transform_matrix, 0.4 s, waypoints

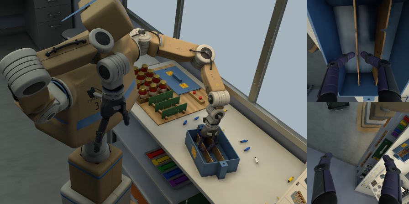R 266 -222 510, 0 0 -100, 0 100 0, 126, tips 0 -74 146, 0 74 147. L 391 359 56, -1 -1 -100, 69 73 -2, 13, tips 0 15 146, 0 -15 146. Base. Camera 741 -852 1222, -39 71 -59, 85 53 7
right matrix: -1.000 0.002 -0.003 0.266 0.002 1.000 0.000 -0.222 0.003 0.000 -1.000 0.510; gripper: 0.126; thumb: 0.000 -0.074 0.146; index: 0.000 0.074 0.147
left matrix: -0.726 0.687 -0.013 0.391 0.687 0.726 -0.013 0.359 0.001 -0.018 -1.000 0.056; gripper: 0.013; thumb: 0.000 0.015 0.146; index: 0.000 -0.015 0.146
base: 0.000 0.000 0.000

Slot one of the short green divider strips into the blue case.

right matrix: -1.000 0.002 -0.002 0.266 0.002 1.000 0.001 -0.222 0.002 0.001 -1.000 0.510
left matrix: -0.747 0.664 -0.011 0.379 0.664 0.747 -0.013 0.366 0.000 -0.017 -1.000 0.114; gripper: 0.015; thumb: 0.000 0.016 0.146; index: 0.000 -0.016 0.146
